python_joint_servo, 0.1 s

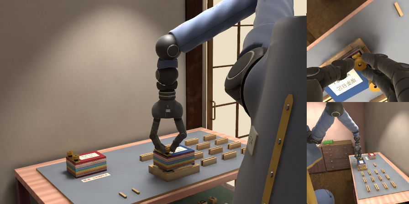R joints 41 131 -63 135 -59 12 113, 238 -688 129, 1 1 -100, 99 -15 1, 11, tips 0 -17 176, 15 16 177, -15 17 178. Torso joints 618. Base. Camera 381 585 552, -7 -98 -20, -100 8 -2
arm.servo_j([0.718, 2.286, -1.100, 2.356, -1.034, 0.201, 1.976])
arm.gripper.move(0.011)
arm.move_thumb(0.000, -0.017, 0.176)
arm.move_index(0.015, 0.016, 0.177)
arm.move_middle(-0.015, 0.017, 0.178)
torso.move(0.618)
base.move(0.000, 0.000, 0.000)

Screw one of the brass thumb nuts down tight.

arm.servo_j([0.731, 2.282, -1.100, 2.359, -1.045, 0.198, 2.380])
arm.gripper.move(0.000)
arm.move_thumb(0.000, 0.003, 0.166)
arm.move_index(0.015, 0.003, 0.171)
arm.move_middle(-0.015, 0.000, 0.171)
